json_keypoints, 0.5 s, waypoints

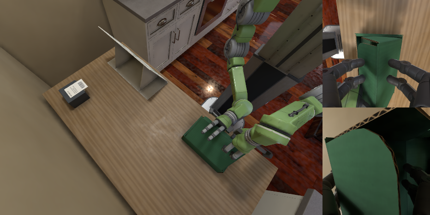R 512 -44 957, 98 -15 -9, -7 8 -99, 108, tips 18 -62 146, 18 62 147, -18 62 146, -18 -62 146. L 461 61 982, 1 -1 -100, 100 -1 1, 42, tips 19 29 136, 18 -29 136, -18 -29 137, -18 29 137. Base. Camera 766 -95 1625, -31 -27 -91, -70 72 2
{"right": {"points": [393.7, -25.5, 967.5, 516.7, -49.0, 1020.6, 507.1, -38.2, 893.5], "thumb": [18.4, -62.2, 146.2], "index": [18.4, 61.7, 146.5], "middle": [-18.4, 62.3, 146.2], "ring": [-18.4, -61.7, 146.3]}, "left": {"points": [459.6, 61.4, 1102.1, 491.8, 60.6, 982.4, 429.9, 61.0, 981.8], "thumb": [18.9, 28.9, 135.8], "index": [18.4, -29.1, 135.7], "middle": [-18.4, -29.2, 136.9], "ring": [-18.4, 29.2, 137.4]}, "base": [0.0, 0.0, 0.000]}

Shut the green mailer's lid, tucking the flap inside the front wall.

{"right": {"points": [383.4, -25.8, 971.7, 508.6, -48.9, 1019.6, 493.6, -37.6, 892.8], "thumb": [18.4, -62.1, 146.2], "index": [18.4, 62.2, 146.4], "middle": [-18.4, 62.0, 146.2], "ring": [-18.4, -62.0, 146.3]}, "left": {"points": [459.3, 60.9, 1086.6, 495.3, 60.5, 967.5, 429.4, 60.9, 965.8], "thumb": [18.9, 31.0, 130.7], "index": [18.4, -31.5, 130.9], "middle": [-18.4, -30.7, 130.2], "ring": [-18.4, 31.2, 130.4]}, "base": [0.1, -0.2, 0.000]}
